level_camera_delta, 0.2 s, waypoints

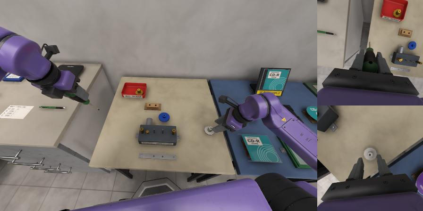R 278 502 270, -26 95 16, 53 0 85, 40. L -292 321 296, 2 95 31, 100 0 -5, 35. Base. Head -8 52. Camera 575, 0 79 62, 100 0 0

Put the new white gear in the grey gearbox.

R490520500500500500500 L499499500500500500490 B500500500
